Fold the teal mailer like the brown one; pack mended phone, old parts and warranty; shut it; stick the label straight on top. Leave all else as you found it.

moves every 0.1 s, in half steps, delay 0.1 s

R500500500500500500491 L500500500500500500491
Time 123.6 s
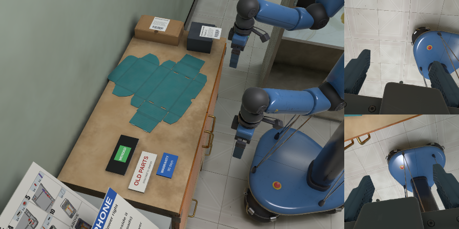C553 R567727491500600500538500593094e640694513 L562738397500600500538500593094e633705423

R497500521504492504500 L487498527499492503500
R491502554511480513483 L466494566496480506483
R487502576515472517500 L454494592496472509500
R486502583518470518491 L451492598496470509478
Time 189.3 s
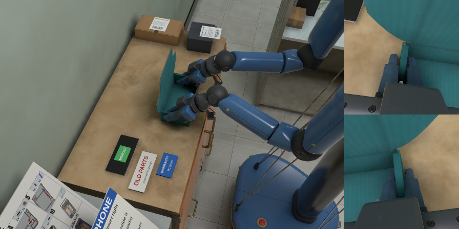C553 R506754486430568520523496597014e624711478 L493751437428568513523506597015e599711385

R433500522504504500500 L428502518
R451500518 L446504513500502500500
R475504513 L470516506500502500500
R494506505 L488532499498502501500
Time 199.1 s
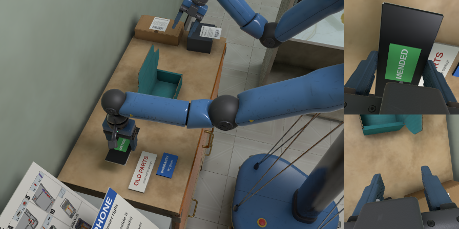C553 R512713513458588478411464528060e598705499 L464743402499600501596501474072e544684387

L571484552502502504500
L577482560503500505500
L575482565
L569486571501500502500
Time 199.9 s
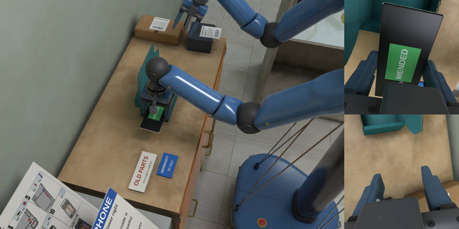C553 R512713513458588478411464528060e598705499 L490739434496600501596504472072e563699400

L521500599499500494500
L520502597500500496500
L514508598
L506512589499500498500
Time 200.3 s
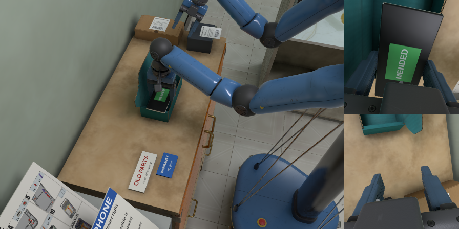C553 R512713514458588478411464528060e598705499 L494740457499600500596501473072e560691412

L501508551
hold
L499498498
hold
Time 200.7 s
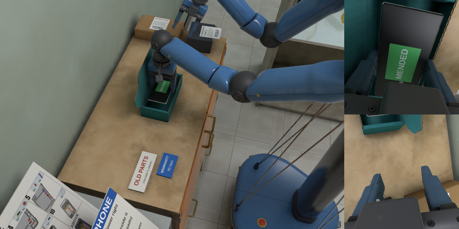C553 R512714514458588478411464528060e598705499 L494742463500600500596500473072e559687416

hold
L500500500
L496518502
L494534501
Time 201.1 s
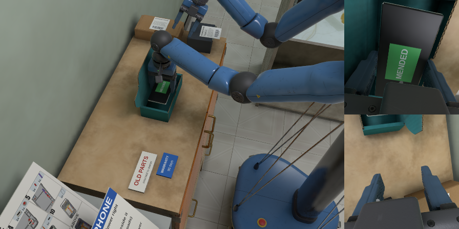C553 R512713513458588478411464528060e598705499 L494744463500600500596500473072e558686416

L496540500
L499542498
L501542497
L502538499
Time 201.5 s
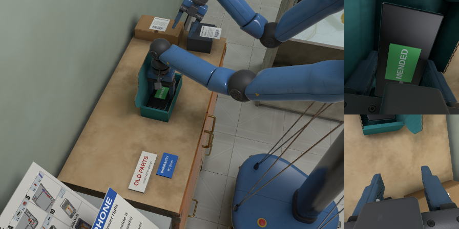C553 R512713513458588478411464528060e598705499 L493753463500600500596500473072e557685417

L501528502
L501520502501500502510
L500508500501500502504
L502500499
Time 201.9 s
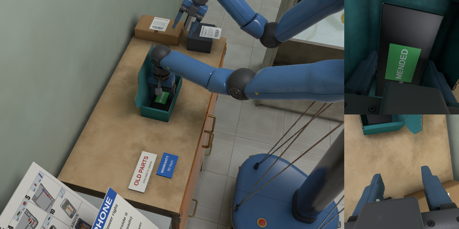C553 R512713514458588478411464528060e598705499 L493759463499600500596500473072e557685417

hold
hold
L500498500500500500496
hold
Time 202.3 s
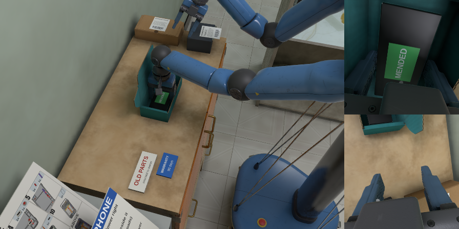C553 R512713513458588478411464528060e598705499 L493758463499600500596501473074e557685417

hold
hold
R502528499497500490500 L502466499
R503556501495500480500 L501430497
R503566501494500479500 L502422490
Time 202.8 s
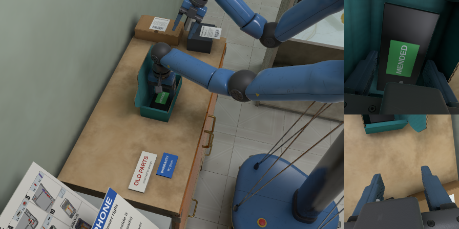C553 R513720514465590476408472529060e598704499 L493751463499600500596501473074e558686416

R503560501495500480500 L501430475
R503536501498500487500 L497452441
L493474405500498500492
L489490389
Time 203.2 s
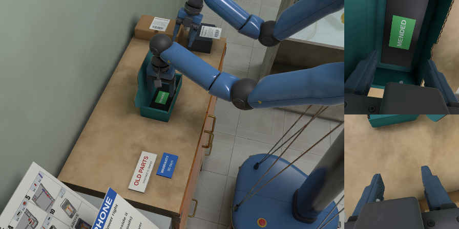C553 R513728514474593474406482529060e596704499 L492740451499600500596501473074e560693409

L484498387501500502500
L481502391
L480506394501500502500
L478510394
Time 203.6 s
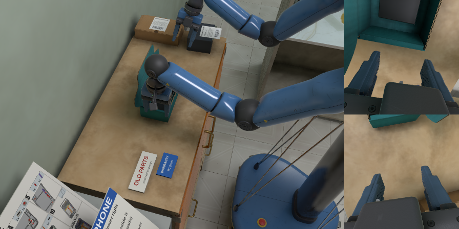C553 R513728514473593474406481529060e596704499 L489740426497600502596503473066e562699396

L478512394
L478516394497500499500
L478518393496500497500
L478518393
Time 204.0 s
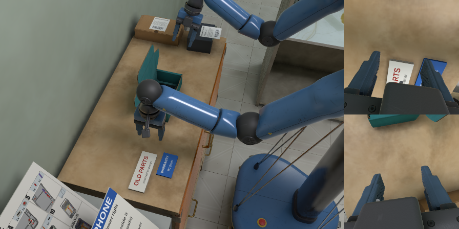C553 R513728514473593474406481529060e596704499 L484743403499600501596502473066e561701386

L478520397499498498500
L480542411
L483558430497500499500
L491540460
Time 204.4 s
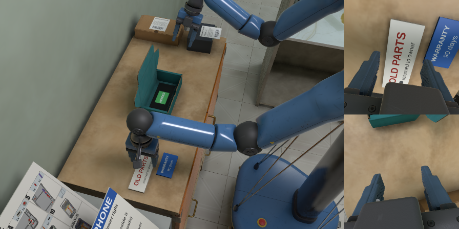C553 R513728514473593474406481529060e596704499 L479752383500600500596500474066e559700378

hold
hold
L504500503
hold
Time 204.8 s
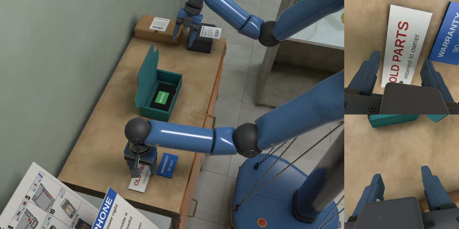C553 R513728514473593474406481529060e596704499 L479754381500600500596500473066e559700377

hold
L498510501
L498522501
L499522503
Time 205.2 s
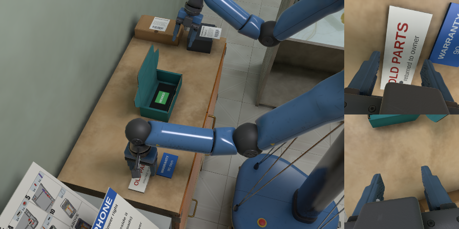C553 R513728514473593474406481529060e596704499 L479757381500600500596500474066e559700377

L501518502
L500510500
hold
hold
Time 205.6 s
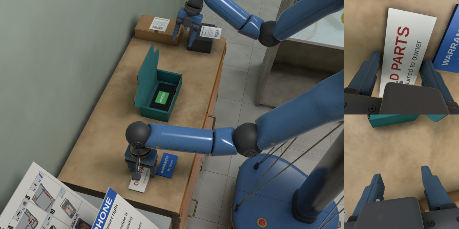C553 R513728514473593474406481529060e596704499 L479759382500600500596500474066e559700378

L502500499500500500487
hold
hold
L500498500
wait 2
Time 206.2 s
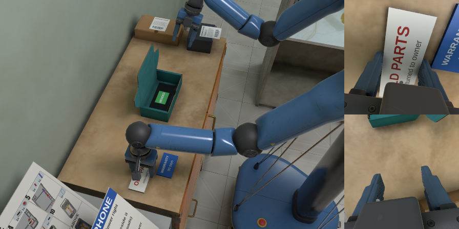C553 R513728514473593474406481529060e596704499 L479759382500600500596500474056e559700378

L500500500500500500495
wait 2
L502466508
L505436520
L510438551501500502500
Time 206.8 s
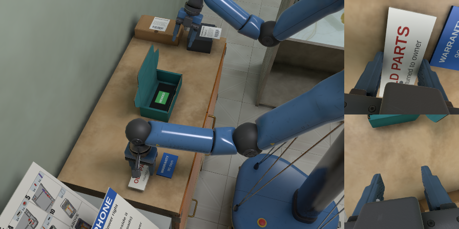C553 R513728514473593474406481529060e596704499 L479752383500600500596500474055e559700378

L515452584501502502500
L518462598501502502500
L519466600501502502500
L520470602503502501500
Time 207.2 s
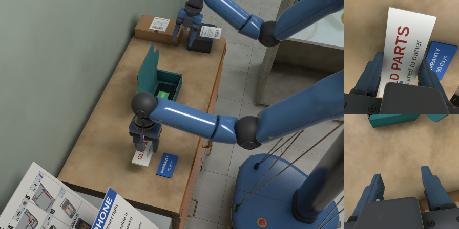C553 R513728514473593474406481529060e596704499 L483743404498600500596502472055e561701387

L520472602
L522480601
L524488602
L525496604
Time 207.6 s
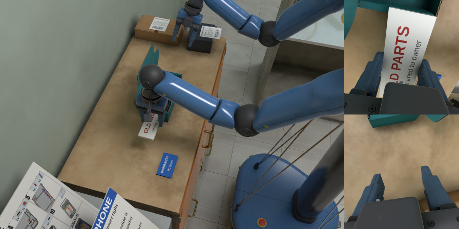C553 R513728514473593474406481529060e596704499 L488739427498600501596502472055e561698397

L524500602499502498500
L525502604
L522502603501500497500
L515510602
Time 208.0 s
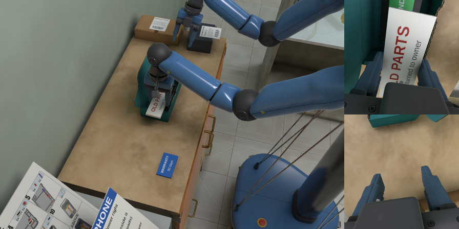C553 R513728514473593474406481529060e596704499 L493739450499600500596501471055e560693408

L507514595
L503510559500500500500
hold
hold
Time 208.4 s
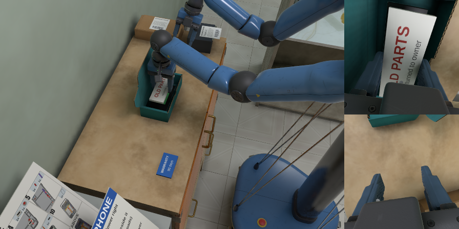C553 R513728514473593474406481529060e596704499 L494742464500600500596500472055e558686416

hold
L499498498
hold
L500508500
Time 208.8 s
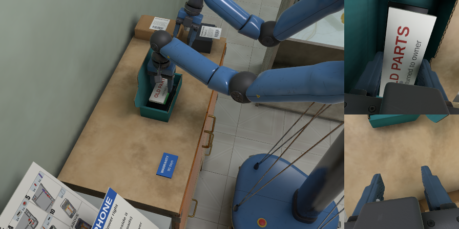C553 R513728514473593474406481529060e596704499 L494742463500600500596500472055e558686416

L500526500500498500500
L500538500
L500538500500498500500
L500536500
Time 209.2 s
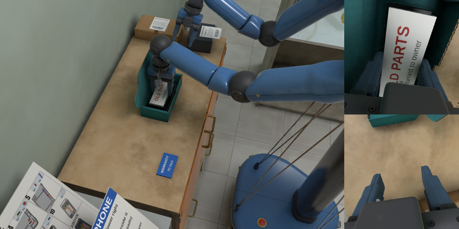C553 R513728514473593474406481529060e596704499 L493749463500600500596500473055e558686416

L500536500
L500530500
L500520500
L500512500500500500510
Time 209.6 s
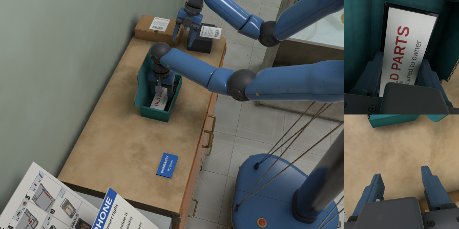C553 R513728514473593474406481529060e596704499 L493756463500600500596500473055e557685417

hold
hold
hold
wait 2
L502468499
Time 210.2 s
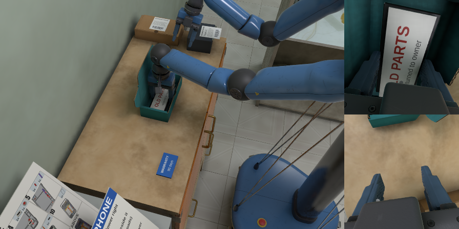C553 R513728514473593474406481529060e596704499 L493756463500600500596500473065e557685417

L501436497
L503428487
L503436470500500500503
L497458441
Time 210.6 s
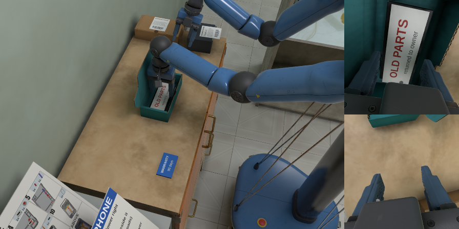C553 R513728514473593474406481529060e596704499 L494744462500600500596500473065e559688414

L492480412501500502500
L488494401
L485498398501500502500
L486502400
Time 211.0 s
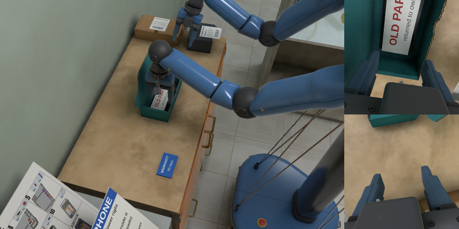C553 R513728514473593474406481529060e596704499 L492739443498600501596502473068e562697403

L489504403499500503500
L498508403500500504500
L512512402500500504500
L521516404498500505500
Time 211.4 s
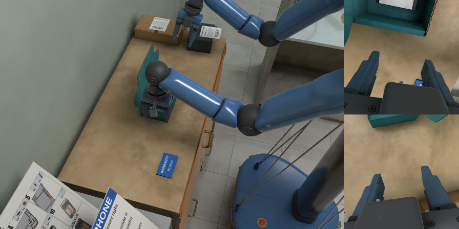C553 R513728514473593474406481529060e596704499 L490741421496600502596505473068e566704391

L527518406499502507500
L529520407
L529524410499500503500
L525542420496500493500
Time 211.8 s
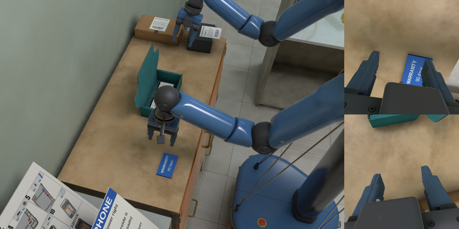C553 R513728514473593474406481529060e596704499 L496745399492600502596508472068e577711382

L520558436496500482500
L510542466
L502514490500500496500
hold
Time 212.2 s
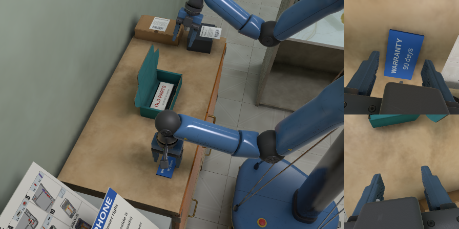C553 R513728514473593474406481529060e596704499 L500754388500600501596501472068e578711379

hold
hold
hold
L500510500
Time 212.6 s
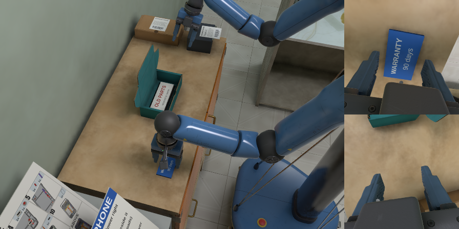C553 R513728514473593474406481529060e596704499 L500754388500600501596500472068e577711379

L500522500
L502524499
L502518499
L502510499
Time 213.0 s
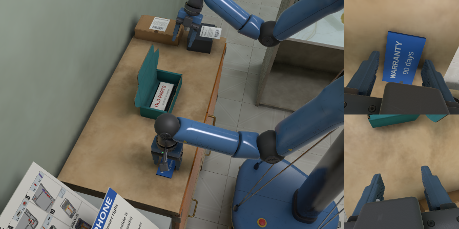C553 R513728514473593474406481529060e596704499 L500758388500600501596500472068e578712379

hold
hold
L500500500498500501482
hold
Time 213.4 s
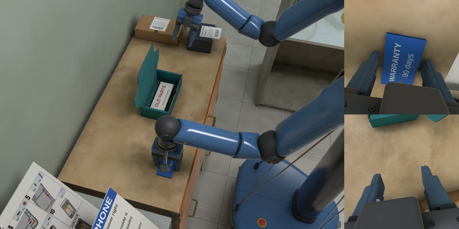C553 R513728514473593474406481529060e596704499 L500759388500600500596500472068e579712379

hold
hold
hold
hold
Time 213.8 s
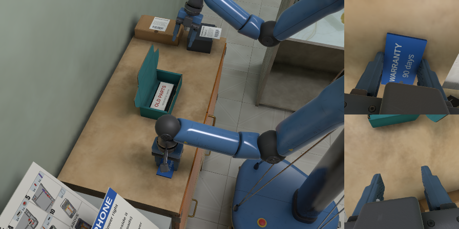C553 R513728514473593474406481529060e596704499 L500759388500600500596500472054e579712379

hold
L500498500500500500494
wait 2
L500500500
L500494500
L497468504502500504500
L494442514501500506500
L481440543
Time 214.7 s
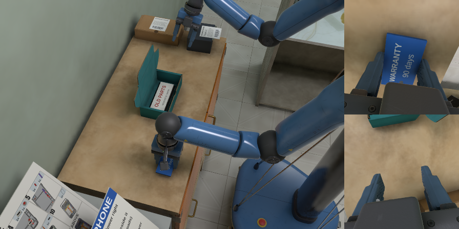C553 R513728514473593474406481529060e596704499 L499752390497600500596503472054e578711379

L469452572501500502500
L463460586
L462466589
L464468589502500499500
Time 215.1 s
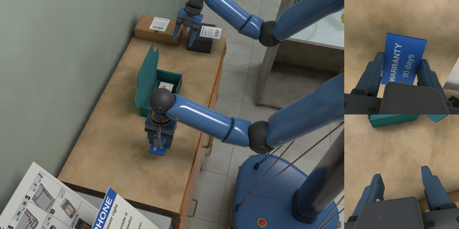C553 R513728514473593474406481529060e596704499 L491743407496600500596503472054e568705387

L472472592
L489480595
L506490597500502500500
L518496598499502498500
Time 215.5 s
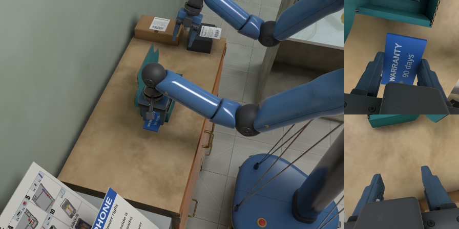C553 R513728514473593474406481529060e596704499 L488739428497600501596503471054e561698397

L522498598501500497500
L522502598501500497500
L522504598501500497500
L514510598
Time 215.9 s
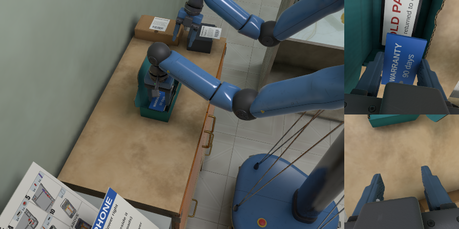C553 R513728514473593474406481529060e596704499 L493740451499600500596501471054e560693409

L505514591500500500500
L503508555500500500500
L500502518
hold
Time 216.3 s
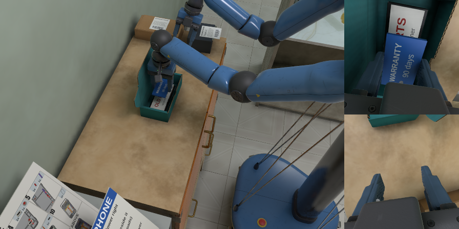C553 R513728514473593474406481529060e596704499 L494742464500600500596500471054e558686416

L500498496
hold
L500502500
L498520501
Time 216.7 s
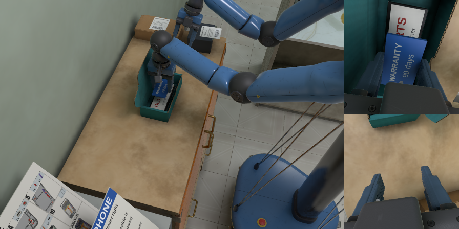C553 R513728514473593474406481529060e596704499 L494742463500600500596500471054e558687416

L496538500
L497544499
L499542498
L500534500
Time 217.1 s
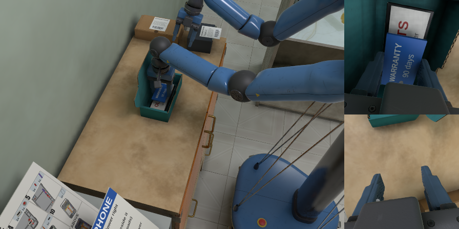C553 R513728514473593474406481529060e596704499 L493751463500600500596500471054e558686416

L500522500500500500510
hold
hold
L502500499
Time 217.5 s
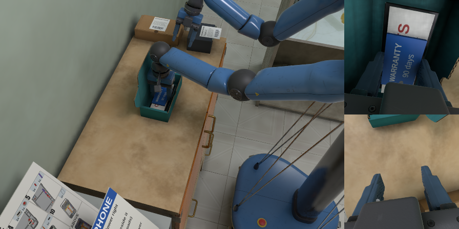C553 R513728514473593474406481529060e596704499 L493754463500600500596500471057e557685417

hold
hold
hold
hold
R501506470482498500491 L500466500
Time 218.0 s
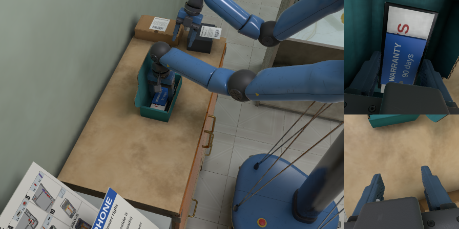C553 R513728514473593474406481529060e596704499 L493754463500600500596500471064e557685416

R502510441462496501482 L500434500501500502495
R503512434458496501500 L504420496502500508500
R503510434458496501473 L508416489504500513485
R503508434458496501500 L512410483507500523500
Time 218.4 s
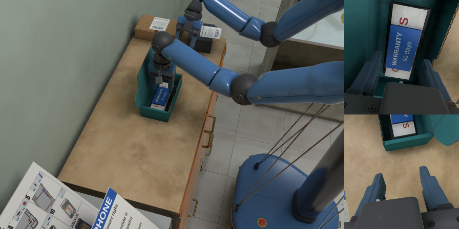C553 R513731500474581447405490530041e598705499 L494738462494600502596506472049e561690414

R503508434458496501483 L512406479509500531496
R504508436458494501500 L505402484511500530500
R504508440461494502500 L492398493510500529500
R500504464476498501500 L479400502511500526500
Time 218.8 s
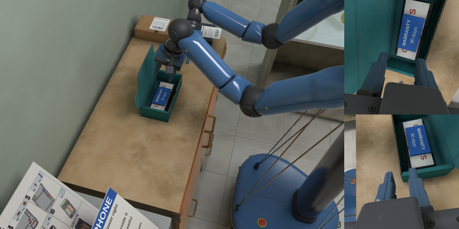C553 R514733486477560423404499528024e600706498 L494716459471595510591531473045e567697411

L466408508508500521500
L441440516501498506500
L428478522495500494500
L452496515494500492500
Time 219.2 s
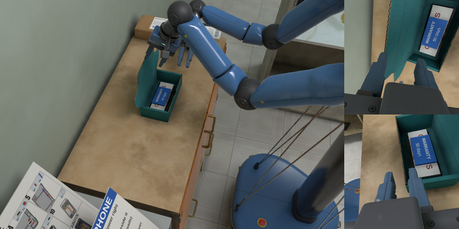C553 R514733484477557421404500528024e600706498 L483702462465593511589536474045e559688415

hold
hold
L504498498
hold
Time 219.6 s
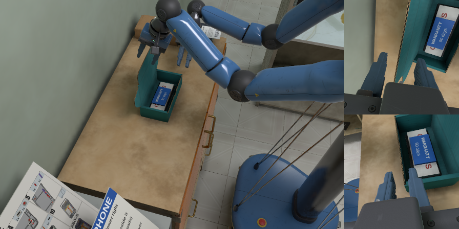C553 R514733485477557421404500528024e600706498 L481702463467594510590535474045e557685416

hold
R493530477500498500500 L498500501
R486556454 L497504504499498498500
R486556449 L496516502
